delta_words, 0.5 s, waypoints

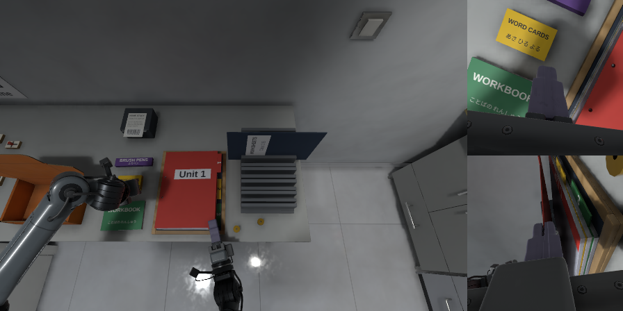R -71 786 96, -25 6 97, 6 100 -4, 1. L -353 738 211, -16 92 35, 96 7 26, 0. Base. Head 0 66. Camera 844, 0 91 41, 100 0 0

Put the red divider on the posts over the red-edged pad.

R left 1 down 15 tipaway 2 tipright 1 close 1 L open 1 B500500500
